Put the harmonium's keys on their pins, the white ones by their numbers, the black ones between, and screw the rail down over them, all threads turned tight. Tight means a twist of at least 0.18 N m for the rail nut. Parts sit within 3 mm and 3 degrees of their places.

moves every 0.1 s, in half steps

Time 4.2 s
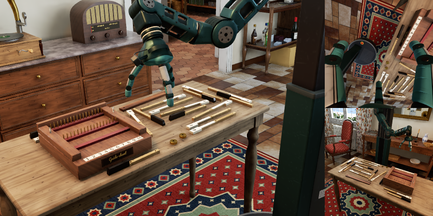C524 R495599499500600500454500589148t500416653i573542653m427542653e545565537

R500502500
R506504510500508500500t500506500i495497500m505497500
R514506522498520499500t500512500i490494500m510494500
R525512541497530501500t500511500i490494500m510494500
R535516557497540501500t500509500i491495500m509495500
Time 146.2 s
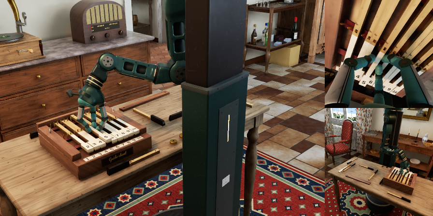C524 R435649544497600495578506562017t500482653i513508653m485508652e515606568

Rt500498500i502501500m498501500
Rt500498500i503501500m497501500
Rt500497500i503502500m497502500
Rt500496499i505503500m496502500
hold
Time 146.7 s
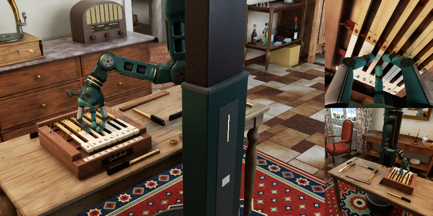C524 R435649544497600495578506562024t500478654i516509652m483510652e515606568

hold
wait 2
Rt500501500
R499500502
R499498502i501501500
R500492500
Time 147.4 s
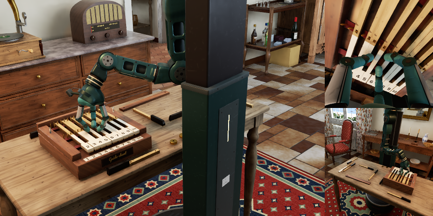C524 R435649545497600495578506562029t500477652i520512652m480511652e515606568

R500484500
R499472506
R498458517502498501500
R497460547504496497500
R493472588504492495500
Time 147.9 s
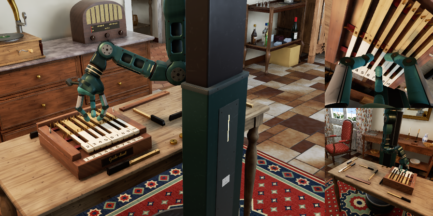C524 R435640552497600496577504564030t500477652i520512652m480511652e512606567

R492486618506490496500
R493494630506488496500
R494498632505486498500
R494502632507486499500
R496508632508484502500
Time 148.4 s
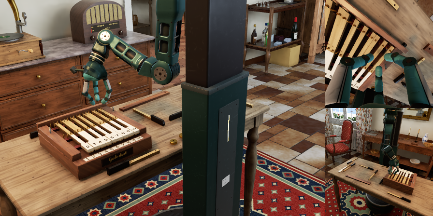C524 R433638586499600501569500572030t500477652i520512652m480511652e502606569

R499514631508482502500
R503522628510480503500
R507530623514478502500
R512538617519476502500
R518544609522472504500
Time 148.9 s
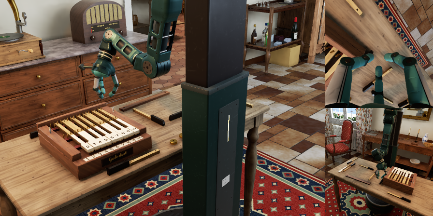C524 R436645619495599511553493584030t500477652i520512652m480511652e493604580

R525546601526466501500
R530546594529460501500
R534542590530454499500
R539536585531450495500
R542528578532446493500
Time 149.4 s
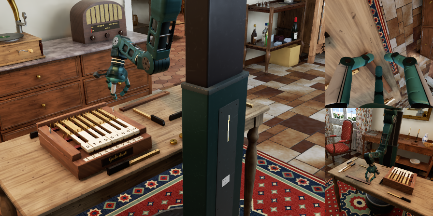C524 R445655644488594532516470594030t500477652i520512652m480511652e493602587

R547522574531444491500
R551514569526440488500
R553508566522438486500
R556504563518436482500
R561504558510436478500
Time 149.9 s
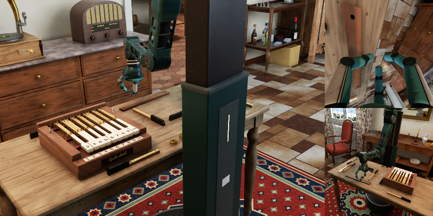C524 R460658661478589541461454580030t500477652i520512652m480511652e495601592

R563502553503436475500
R566502547494438471500
R570502543488442470500
R575500538483444467500
R579498534482444469500
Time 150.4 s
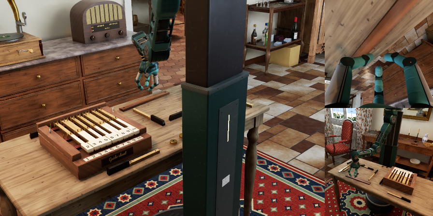C524 R479658672484597520416476548030t500477652i520512652m480511652e494596605

R584496529483444472500
R587498527485444475500
R591496524488444479500
R593496523490444484500
R596496522493442488500
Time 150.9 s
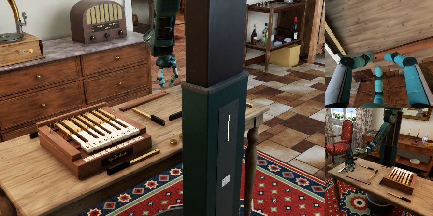C524 R504656678497600503400497501030t500477652i520512652m480511652e498593612

R600496519495442491500
R600496517497444496500
R599496517499446497500
R595496515499448497500
R586496515501454498500
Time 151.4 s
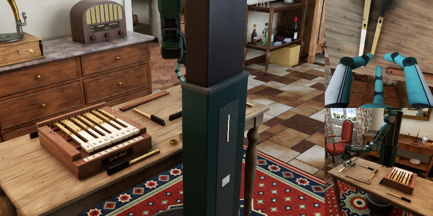C524 R528655682500600500410499457030t500477652i520512652m480511652e509595609

R574496512500462500500
R558498508500470500500
R543498507501478498500
R527500504503486499500
hold
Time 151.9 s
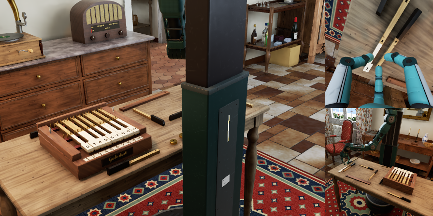C524 R542653684500600500424500436030t500477652i520512652m480511652e515595608

hold
hold
R500508500
R500520500e501516503
R500534500e501532503
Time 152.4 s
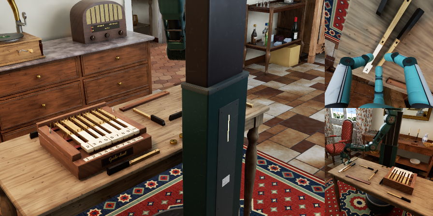C524 R542656684500600500423500436030t500477652i520512652m480511652e516596608

R500538500e499540502
R499530502e499530502
hold
hold
hold
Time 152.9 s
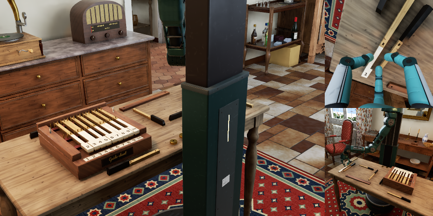C524 R542661684500600500423500436030t500477652i520512652m480511652e515602608

hold
R500506500
R502520501
R501532503498498499500
R501538503
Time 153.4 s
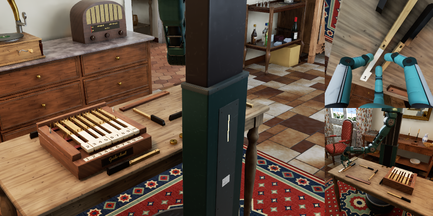C524 R542665684500600499424500435030t500477652i520512652m480511652e516602609

R501534503
R500528500
R500518500
R500512500
hold
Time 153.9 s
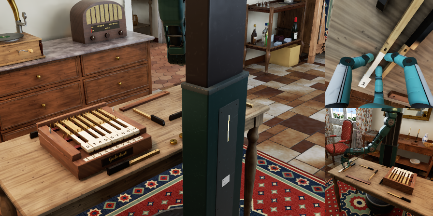C524 R542670685500600500424500435030t500477652i520512652m480511652e516601610

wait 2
Rt500505500i496498500m504498500
hold
Rt500505500i496498500m504498500
Rt500505500i496498500m504498500
Rt500501500i496498500m504498500
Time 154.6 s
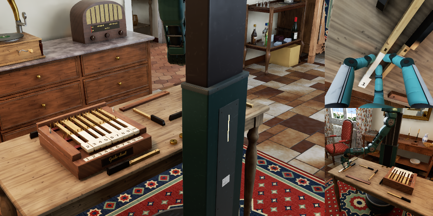C524 R542670685500600500424500435020t500482653i516510653m484509653e516601610

Ri495497500m500500499
Rt500499499i495497499m499500499
Ri494497499
R500502500i497498499
Rt500504499i498499499m502499500
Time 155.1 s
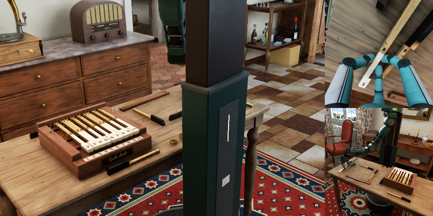C524 R542670684500600500424500435019t500480653i512507653m484509652e516601610

R500500500t500505499
R500496500
R500486500t500503499
R500474500
R500464500i498498499
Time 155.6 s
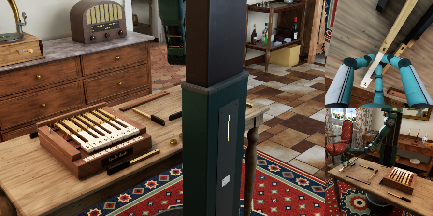C524 R542666684500600500424500435017t500481653i513507653m484509652e516601609

R499458502
R499462502
R500470500
R500482500
hold
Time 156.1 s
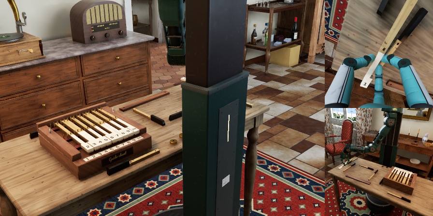C524 R542657684500600500424500435017t500481653i512507653m484509652e516602608

Ri499498499m501498499
hold
R500502500
R492500498500506500500
R478496496501518498500
